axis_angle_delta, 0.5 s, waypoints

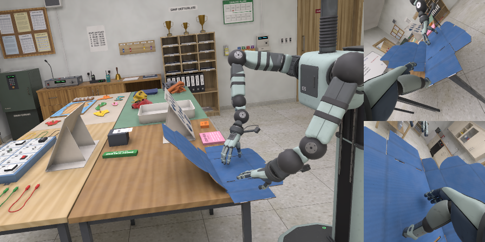R 456 -45 806, 2 2 -100, 74 67 3, 81, tips 16 -7 103, 18 89 104, 2 93 105, -11 90 102. L 459 326 843, 8 -16 -98, -44 88 -18, 58, tips 24 -54 94, 23 -121 81, 3 -129 85, -15 -122 82. Base. Camera 747 1165 1355, -6 -96 -27, -99 9 -10

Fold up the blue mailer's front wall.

right position: 2.4 -1.3 0.0; rotation: 0.04 -0.02 1.00 19.1; thumb: -0.4 -0.3 0.0; index: 0.0 0.0 0.0; middle: 0.1 -0.3 0.0
left position: -10.7 -0.4 -2.1; rotation: -0.91 -0.42 0.03 3.9; gripper: 5.8; thumb: 0.0 0.0 0.1; index: 0.0 0.0 0.0; middle: 0.0 0.0 0.0; ring: 0.0 0.0 -0.1
base: 0.0 0.0 0.0
